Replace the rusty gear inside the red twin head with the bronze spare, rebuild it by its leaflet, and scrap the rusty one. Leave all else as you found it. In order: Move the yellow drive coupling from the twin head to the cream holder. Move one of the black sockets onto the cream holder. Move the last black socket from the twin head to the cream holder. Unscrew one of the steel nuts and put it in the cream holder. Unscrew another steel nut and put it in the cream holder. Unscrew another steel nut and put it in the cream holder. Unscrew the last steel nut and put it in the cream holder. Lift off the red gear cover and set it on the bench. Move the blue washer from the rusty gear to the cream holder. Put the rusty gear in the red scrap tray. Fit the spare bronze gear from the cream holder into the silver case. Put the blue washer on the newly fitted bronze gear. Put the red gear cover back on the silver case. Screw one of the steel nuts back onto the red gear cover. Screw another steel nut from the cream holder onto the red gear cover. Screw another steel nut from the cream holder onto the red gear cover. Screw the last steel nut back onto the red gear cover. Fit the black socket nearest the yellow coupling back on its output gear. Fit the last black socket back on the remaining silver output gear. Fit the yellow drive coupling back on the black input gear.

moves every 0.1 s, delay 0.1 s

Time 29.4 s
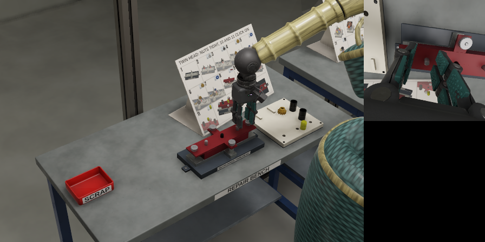C536 R547764614501600501408501460037e655656638

R455500472500535501500e444479480
R455499472500535502500e445480477
R455499472500535502500e446481474
R455500472500534501500e447483471
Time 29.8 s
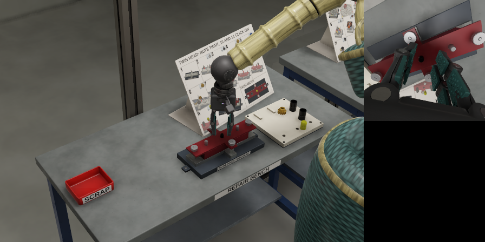C536 R527764602501600501401500512037e630646629

R455501472500534501500e448486469
R460504476500531501500e454490471
R469508482500524501500e463495477
R481514489500515501500e474501486
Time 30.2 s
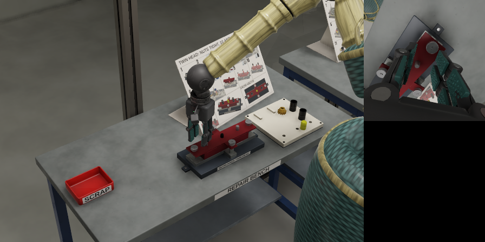C536 R510766591501600501417500556037e607640616

R492520496e483505496
R499518500
hold
R500501500
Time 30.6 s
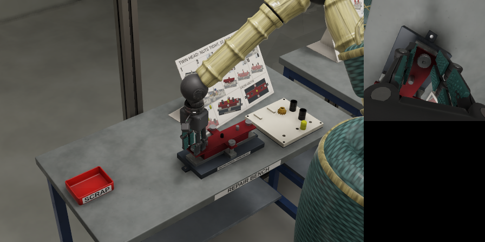C536 R506773589501600501423500564037e598641613

hold
hold
R500500500500500500462
R501500500
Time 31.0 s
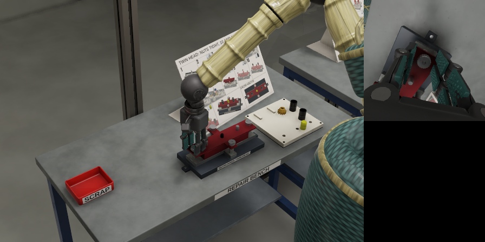C536 R506773589500600501423500564037e598641613

hold
hold
R499500499500488500500
R499500499500466500500e508517521
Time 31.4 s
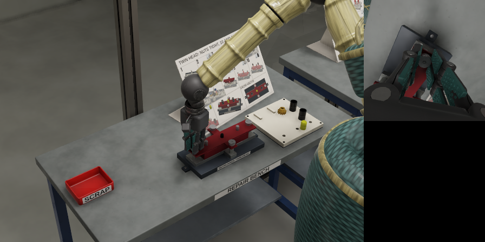C536 R506773589500600501421499562020e598641613

R499500499499450500500
R499500500499445500500e511528530
R499500500499444500500e510529529
R499500500499444500500e508528526
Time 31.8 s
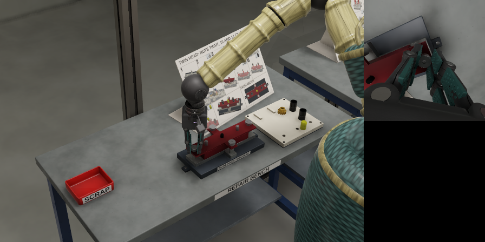C536 R506773589500600501400500494020e602650622

R499500500499445500500e507527523
R500500500500446500500e506526520
R500500500500447499500
R500501501500447499500e504523516
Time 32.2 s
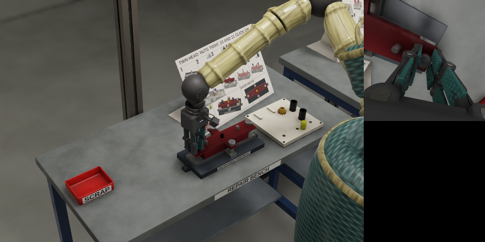C536 R506773589500600501437501422020e605661632

R500501501500447499500
R500501501500447499500e503522513
R500501501500448499500
R500501501500448499500e503520511
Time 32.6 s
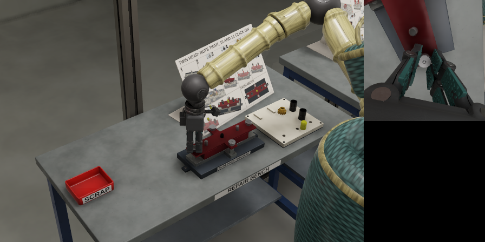C536 R506773589500600501512501401020e607670638

R500501501500448499500
R500501501499447499500e502518509
R500501501499447499500e503519510
R500501501500448499500e501518508
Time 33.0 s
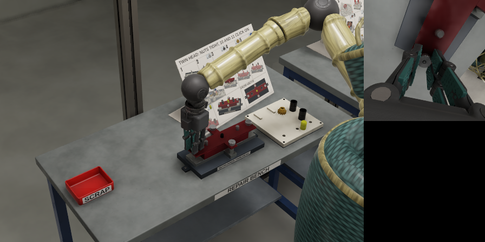C536 R506773589500600501579501439020e608677642

R500501501500448499500
R500501501500447499500e501515506
R500501501500447499500
R500501501500448499500e501515506
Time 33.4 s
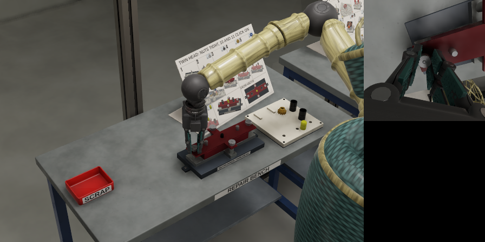C536 R506773589499600501599500514020e609684645

R500502501500447499500
R500502501500448499500e500512504
R500502501500449499500e501514505
R500502501500450499500
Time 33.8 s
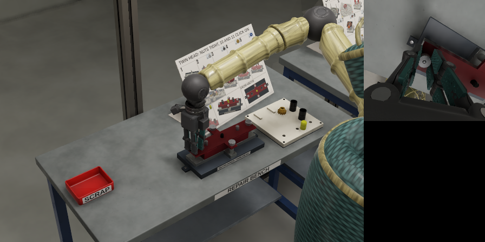C536 R506773589499600501559500580020e609689647

R500502501500450499500e499512503
R500502501500458499500
R500502501500477499500
hold
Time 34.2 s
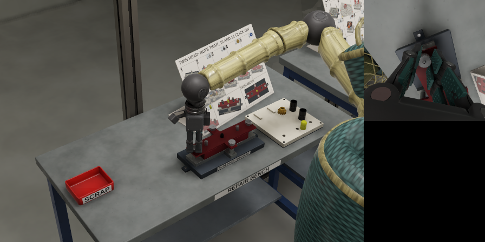C536 R506773589499600501498499600020e609694649

hold
R500502501500500500511
hold
hold
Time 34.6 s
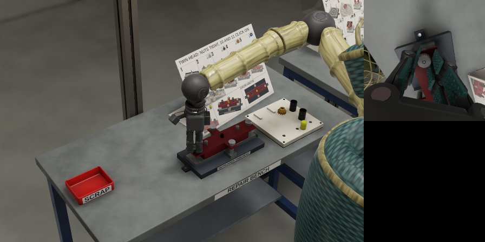C536 R506773589499600500495499600031e610694649

hold
R500499499501502499500
R500500500500517500500e499498499
R500500500500537500500e500496499
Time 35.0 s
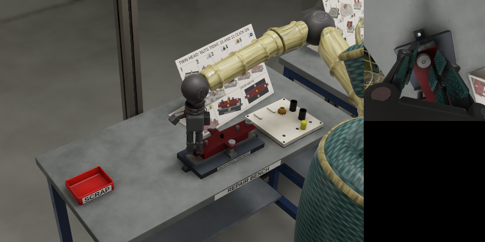C536 R506773589500600501500499600031e609694649

R501500500500548500500
R500499499501550500500e498489496
R499499499501550500500
R500500500500551501500e500489496
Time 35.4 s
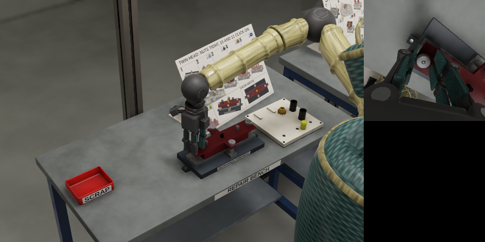C536 R506773589500600501565499576031e609691648

R500499500500552501500e500489496
R500500499500553500500e499488496
R499499499500552500500e499486495
R500500499500553500500e499486494
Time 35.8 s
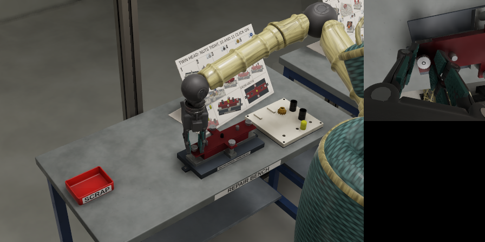C536 R506773589500600501600500507031e609685646

R500500500501553500500e499486494
R500499500501552500500
R500499499500552501500e499484493
R500499499500552501500e499485493
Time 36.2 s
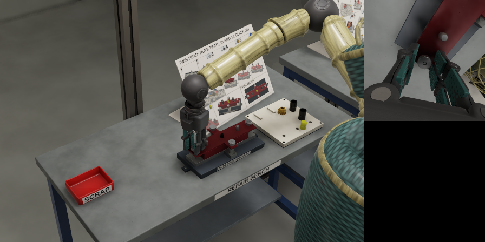C536 R506773589500600501575501433031e608679643

R500500500500552500500e498484492
R500500500500552500500e497483491
R499499499500553500500e497482490
R500499499500553500500e496481488
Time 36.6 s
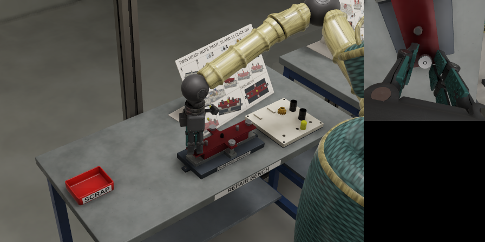C536 R506773589500600501504501400031e607672639

R500500500500552500500e496481487
R500499500500552500500e497480487
R500499499501552500500e496479485
R500499499501553500500
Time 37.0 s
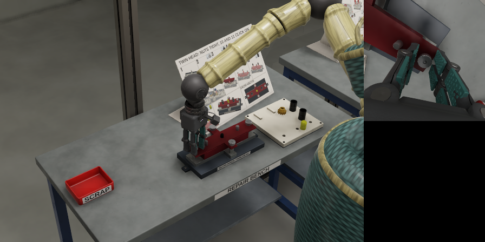C536 R506773589500600501431500427031e605663634

R499499499500554501500e494477482
R499499499500540501500
R501500500500518500500
hold
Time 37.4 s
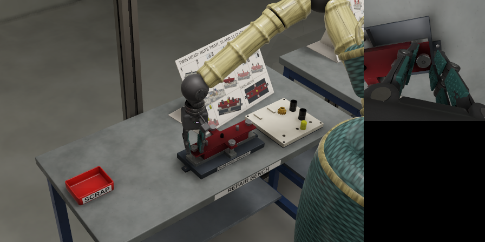C536 R506773589500600501401500484031e603654627

hold
R500500500500500500469
hold
hold
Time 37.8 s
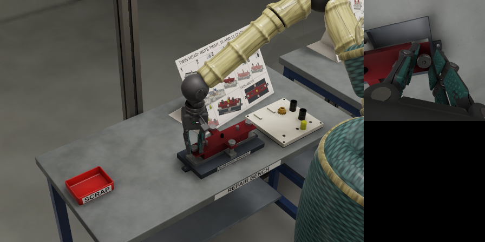C536 R506773589500600501401500486021e603653626

hold
hold
R499500500500485500500e502509507
R499500500500463500500
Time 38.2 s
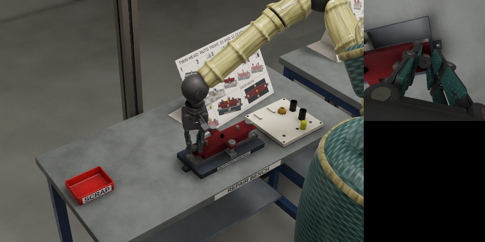C536 R506773589500600501401500483020e603653626

R499500500500449500500e506523518
R500500500500446500500e507525520
R500500500500447499500e505524518
R500500500500448499500
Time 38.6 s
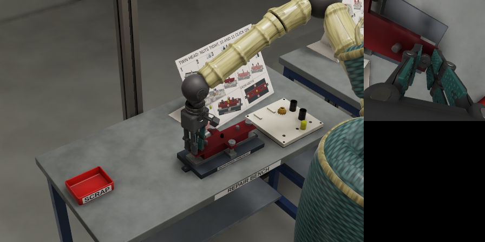C536 R506773589499600501439501421020e605662633

R500500501500447499500e504521513
R500500501500447499500
R500501501500448499500e503520512
R500501501500448499500
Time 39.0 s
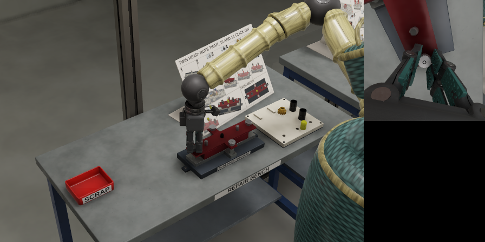C536 R506773589500600501514501401020e607671638

R500501501500447499500e503518510
R500501501500448499500
R500501501500448499500e501518508
R500501501500448499500
